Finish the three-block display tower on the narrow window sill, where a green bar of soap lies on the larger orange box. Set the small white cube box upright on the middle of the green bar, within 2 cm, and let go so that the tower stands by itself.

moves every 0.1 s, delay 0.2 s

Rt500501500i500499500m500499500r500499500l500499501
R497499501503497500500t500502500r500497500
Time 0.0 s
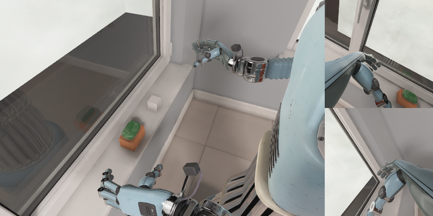C546 R534610433407537508508498600108t516523626i525655627m507655627r489656622l472656603e647589389 L482625316503551586598484507108t516477626i525345627m507345627r489344622l472344603e580610236

R493499502509491500500t500506502i500495502m500497501r500495500l500497502
R489499503515484499500t500501500i500499500m500499500
R486498503519479499500t500507502i500494502m500497501r500496500l500498502
R484498503521477499500t500501499i500497499m500496500r500496500l500498501
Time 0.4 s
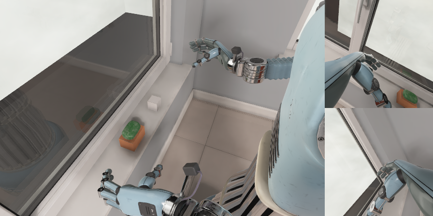C546 R531609434407537500495486599108t516527628i525652628m507653628r489651622l472653605e648587390 L482625316503551586598484507108t516477626i525345627m507345627r489344622l472344603e580610236

R483499503522477499500t500501499i500497499r500497500e495499508
R483501503522477498500t500502501i500498499m500496500r500496500l500496500e490489526
R482501503522476498500t500504500i500496499m500496499e482472549
R481499503522476499500t500507500i500495500m500496500r500495500l500496500e472463558
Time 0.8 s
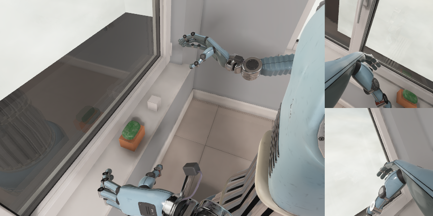C546 R524609434411541481462456581103t516529627i525648628m507649628r489647622l472650607e646584397 L482625316503551586598484506108t516477626i525345627m507345627r489344622l472344603e580610236

R481497502522475499500t500506499i500495500m500496500l500497500e466464552
R481497502522475498500i500495500m500495500r500495500l500495500e462470543
R481497502522476498500i500495500e461476535
R481497503523476498500m500495500
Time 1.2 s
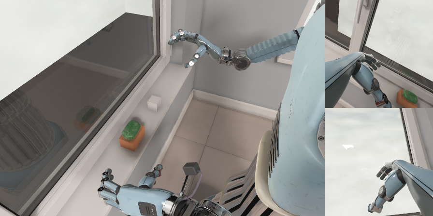C546 R516609434422552465438435543091t516535628i525642627m506644628r489642622l472645607e631569419 L482625316503551586598484507108t516477626i525345627m507345627r489344622l472344603e580610236

R481497502523476498500t500503498m500497500
R480497502522476498500
R480497501522476498500t500503500
R480497501523476498500t500501500i500499500m500499500
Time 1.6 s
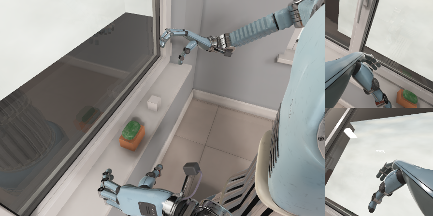C546 R508608435437566460430429494085t516537627i525639627m506639627r489640622l472643606e614564429 L482625316503551586598484507108t516477626i525345627m507345627r489344622l472344603e580610237

R481497500523476499500t500501500i500501500m500499500
R480497499523476499500i500501500m500500499
R480497499523476498500m500501500
R480496499522476498500m500501500
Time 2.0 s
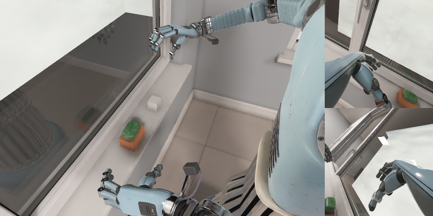C546 R500608436452580465440441446083t516539627i525639627m506638627r489640622l472643606e593563433 L482625316502551586598484507108t516477626i525345627m507345627r489344622l472344603e580610237

R481496499522477499500i500499500
R484497499520480499500
R487498499515484499500
R492499499509490499500
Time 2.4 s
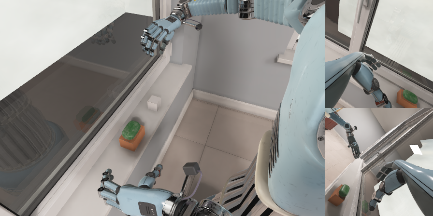C546 R493607436464591478463464414083t516539627i525639627m506639627r489640622l472643606e570560433 L482625316502551586598484507108t516477626i525345627m507345627r489344622l472344603e580610237

R496500499504496500500
hold
hold
hold
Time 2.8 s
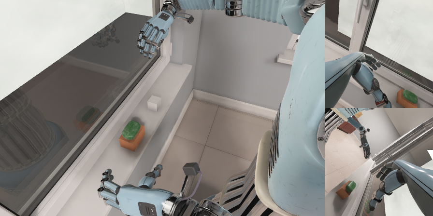C546 R491607436466592482471472408083t516539627i525639627m506639627r489640622l472643606e563558431 L482625316503551586598484507108t516477626i525345627m507345627r489344622l472344603e580610236

R500501500 L500501499
R500505500e501505501 L500505500e502505503
R500511499e503511503 L500511500e504511506
R500516500500500499500e504516504 L500516500e504515507
R500520501e504520504 L500519500e504517506
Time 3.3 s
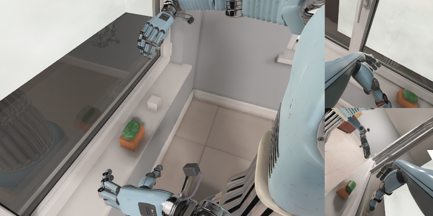C546 R491609436466592482471472408083t516539627i525639627m506639627r489640622l472643606e563560431 L482627316503551586598484506108t516477626i525345627m507345627r489344622l472344603e581612238

R500524500e503524504 L500523499e504518505
R500527500e503525504 L500526499500500499500e504518505
R500523500e504522505 L500524500e503518504
R500522500e504521505 L500522500e502517503
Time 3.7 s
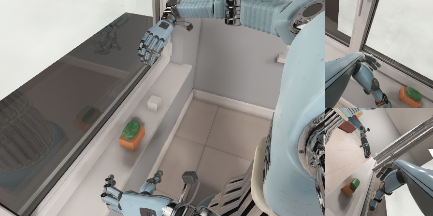C546 R491619436467593482471472408083t516539627i525639627m506639627r489640622l472643606e565570433 L482636316503551586598484506108t516477626i525345627m507345627r489344622l472344603e582620240

R500520499e504520505 L501520500e502516502
R500520499e504520505 L501520500e502516502
R500519500e504519505 L500519500e502516502
R500520500e503520505 L500521500e501516502
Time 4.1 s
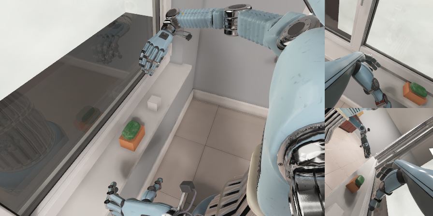C546 R491629436467593483471472408083t516539627i525639627m506639627r489640622l472643606e567579435 L482646316503551586598483506108t516477626i525345627m507345627r489344622l472344603e583627241

R500519500e504519505 L500520500e501516502
R500520500e503520505 L500520499e502516502
R500521500e503520505 L500520499e501516502
R500521499e503520505 L500521500e501516502
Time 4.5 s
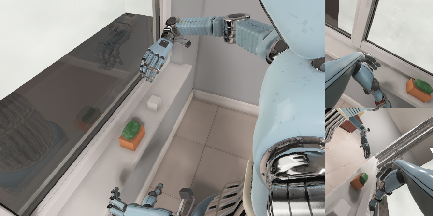C546 R491638436467593483471472408083t516539627i525639627m506639627r489640622l472643606e568588437 L482655316503551586598483506108t516477626i525345627m507345627r489344622l472344603e584634242

R501520500e503520505 L500522500e501516502
R501520500e503520505 L501524500499500499500e500516501
R500520500e503519505 L501528499498500497500e499516500
R500520499e502519504 L501529499499500497500e498516500
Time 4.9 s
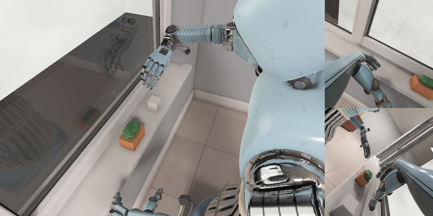C546 R491647436467593483471472408083t516539627i525639627m506639627r489640622l472643606e570596440 L482665316503551586598483507108t516477626i525345627m507345627r489344622l472344603e584641242

R500520500e502519504 L501529499499500497500e498515501
R500519500e502518504 L502528499499500497500e499515501
R500517500e503517504 L502528499499500497500e499515501
R501516499e504516504 L502525499499500497500e498515501
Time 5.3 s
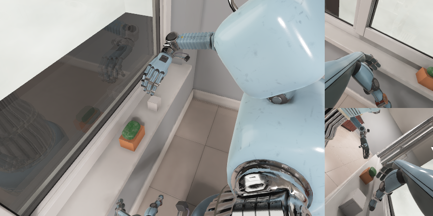C546 R491656436467593483471472408083t516539627i525639627m506639627r489640622l472643606e571604442 L483677315506552585597478507108t516477626i525345627m507345627r489344622l472344603e584647243

R501511500e504512504 L501518499499500498500e499513501
R500505500e502507502 L501510500499500499500e499508500
R500500499500500501500 L501504500
hold
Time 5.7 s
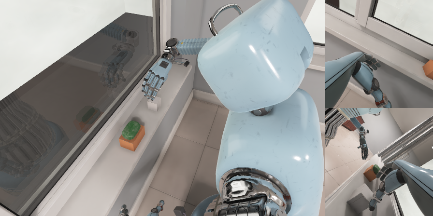C546 R491662436467593483471472408083t516539627i525639627m506639627r489640622l472643606e572609443 L483687315508553584596475507108t516477626i525345627m507345627r489344622l472344603e583653243

hold
hold
R500501500
R500503500
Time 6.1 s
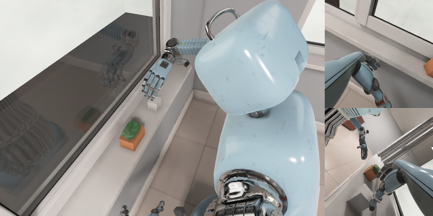C546 R491661436466592483471472408083t516539627i525639627m506639627r489640622l472643606e573609443 L484687315508554584596475507108t516477626i525345627m507345627r489344622l472344603e583653243

R501510499
R502517499t500501500r500497500l500497500
R502522498t500503500i500498500m500499500
R502524498t500505500i500495500m500495500r500495500l500495500
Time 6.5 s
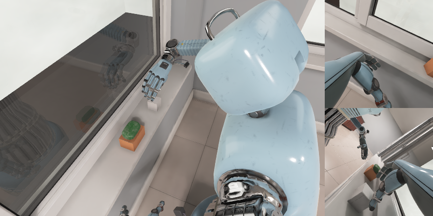C546 R491664436466592483471472408083t516539627i525639627m506639627r489640622l472643606e572611443 L484687315508554584596475507108t516477626i525345627m507345627r489344622l472344603e583653243

R501522498
R501518500t500505500i500495500m500495500r500495500l500495500
R500513499t499500500i500499500m500499500r500496500
R500509500t499503500i500498500m500499500
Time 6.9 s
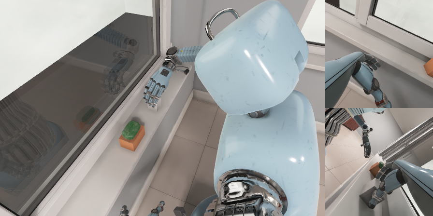C546 R492674435466592482471472408073t517545628i525634627m506635627r489635622l472637606e571617442 L484687315508554584596475507108t516477626i525345627m507345627r489344622l472344603e583653243

Rt500501500
Rt500504500i500497500m500498500
Rt500501500i500499500m500499500r500499500l500499500
Rt500512499i500488500m500488500r500488500l500489500
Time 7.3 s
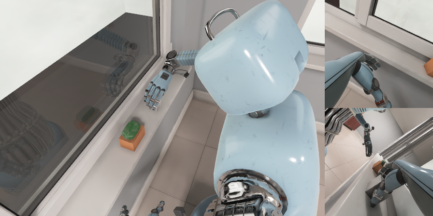C546 R492677435466592482471472408068t516548628i525632627m506634627r489632622l472634607e570618441 L484687315508554584596475507108t516477626i525345627m507345627r489344622l472344603e583653243

Ri500488500m500488500l500489500
Rt500505500i500489500m500488500r500495500l500490500
Ri500499500m500502500l500499500
Rt500503500i500497500m500502500r500499500
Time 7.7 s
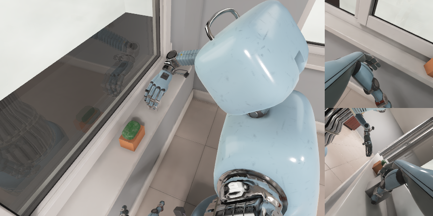C546 R492677435466592483471472408051t516557628i525624627m506624627r489624622l472624607e570618442 L484687315508554584596475507108t516477626i525345627m507345627r489344622l472344603e583653243

Rt500509500i500496500
Rm500499500
Rt500509500i499493500m500497500l500499500
hold
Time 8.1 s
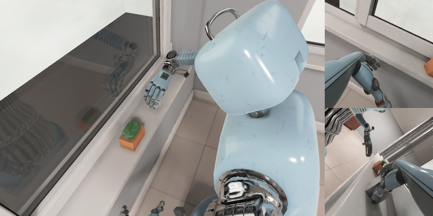C546 R492677435466592483471472408051t516557628i525624627m506626627r489625622l472624607e570618442 L484687315508554584596475507108t516477626i525345627m507345627r489344622l472344603e583653243

hold
R500488498
R498475494
R495463487
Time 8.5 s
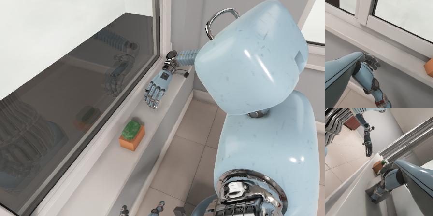C546 R492677435466592483471472408049t516558628i525624628m506625627r489625622l472623607e571617442 L484687315508554584596475507108t516477626i525345627m507345627r489344622l472344603e583653243

R491458480
R487459471
R484464464499499501500
R482472458
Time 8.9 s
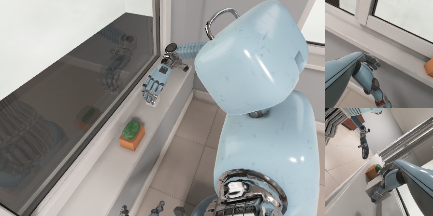C546 R489661429466593483471473408049t516558628i525624628m506625627r489625622l472623607e575606443 L484687315508554584596475507108t516477626i525345627m507345627r489344622l472344603e583653243

R481479455
R480486453498500502500
R479491452
R479497452
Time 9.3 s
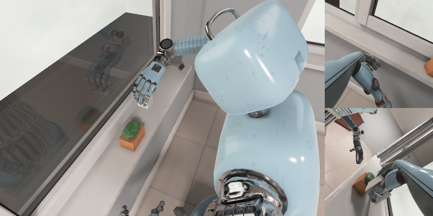C546 R481650410466592483472472408049t516558628i525624628m506625627r489625622l472623607e574603444 L484687315508554584596475507108t516477626i525345627m507345627r489344622l472344603e583653243

R480501454499499501500
R483504462
R488505472
R494503485
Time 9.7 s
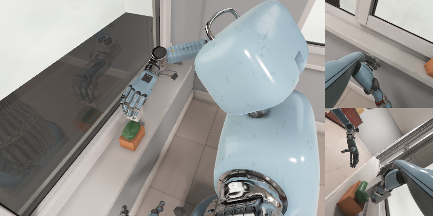C546 R472650390465592481473471408049t516558628i525624628m506625627r489625622l472623607e566608443 L484687315508554584596475507108t516477626i525345627m507345627r489344622l472344603e583653243

R498501495
hold
R500500500500500501500
hold
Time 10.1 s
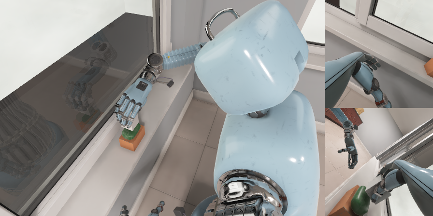C546 R470651385465592481473471408049t516558628i525624628m506625627r489625622l472623607e564609443 L484687315508554584596475507108t516477626i525345627m507345627r489344622l472344603e583653243

R500500500
R500505500
R500509500
R500510500
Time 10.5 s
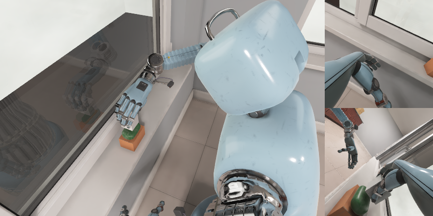C546 R470651385464591481473470408049t516558628i525624628m506625627r489625622l472623607e564610443 L484687315508554584596475507108t516477626i525345627m507345627r489344622l472344603e583653243

R500508500
R500506500
R500504500
R501502500
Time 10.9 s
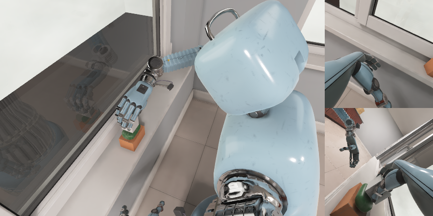C546 R470655385464591481473470408049t516558628i525624628m506625627r489625622l472623607e564612443 L484687315508554584596475507108t516477626i525345627m507345627r489344622l472344603e583653243

hold
hold
hold
Rt500503500i500496500m500499500r500499500
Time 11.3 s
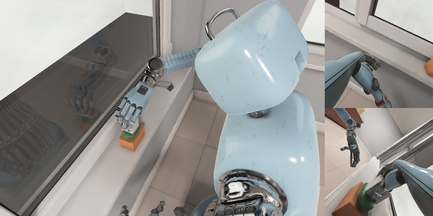C546 R470656385464591481473470408051t516557628i525625628m506625627r489626623l472623607e564612443 L484687315508554584596475507108t516477626i525345627m507345627r489344622l472344603e583653243

Rt500499500i500500501m500499500r500500501
Rt500498500i500502500m500502500r500502500l500502500
Rt500496500i500504500m500505500r500504500l500505500
R500501500500499500500t500496500i500504499m500505500r500505499l500506500
Ri500503500l500504500
Rt500496500i500501500m500501500r500501500l500505500
Rt500496500
R500494500t500486499i500510500m500510500r500510500l500514500
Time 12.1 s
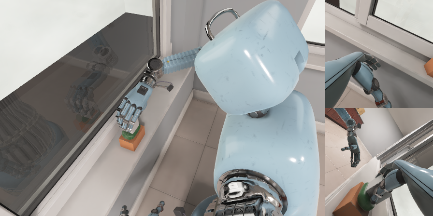C546 R470656385465591481474470408060t516553628i525630628m506630627r489630622l472629607e564612443 L484687315508554584596475507108t516477626i525345627m507345627r489344622l472344603e583653243

R500485500t500483499i500514500m500513500r500513500l501512500
R503474500r500512500
R506464499t500493499l501503500
R511460500l500503499
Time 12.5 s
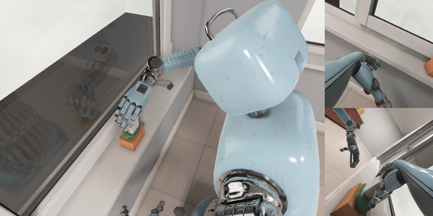C546 R470652385464591481474470408084t516539628i525641628m507640628r488641623l472643607e565609443 L484687315508554584596475507108t516477626i525345627m507345627r489344622l472344603e583653243

R516460501
R518466501
R517476500
R512487500
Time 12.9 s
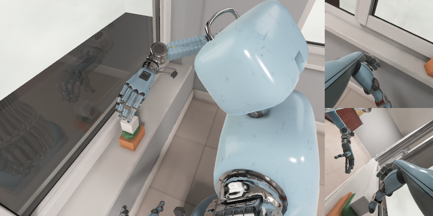C546 R476635385464591481474471408091t516535627i525643628m506643627r488644623l473646606e571597444 L484687315508553584596475507108t516477626i525345627m507345627r489344622l472344603e583653243

R505494500
hold
hold
hold
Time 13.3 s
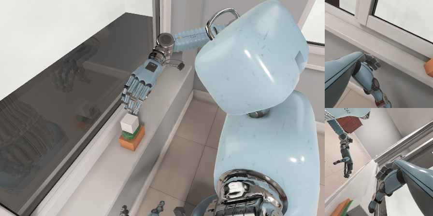C546 R480630385464591481474470408091t516535627i525643628m506643627r488644623l473646606e574593444 L484687315508554584596475507108t516477626i525345627m507345627r489344622l472344603e583653243

hold
hold
hold
hold
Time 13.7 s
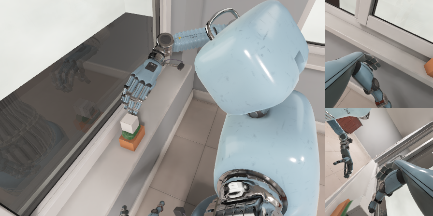C546 R480630385465591481474470408091t516535627i525643628m506643627r488644623l473646606e574594444 L484687315508554584596475507108t516477626i525345627m507345627r489344622l472344603e583653243

hold
hold
hold
hold
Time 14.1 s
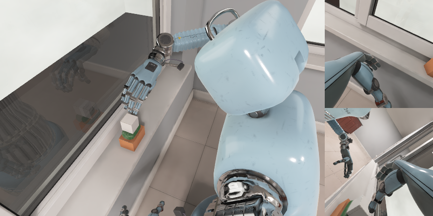C546 R480630385465591481474470408091t516535627i525643628m506643627r488644623l473646606e574594444 L484687315508554584596475507108t516477626i525345627m507345627r489344622l472344603e583653243

done
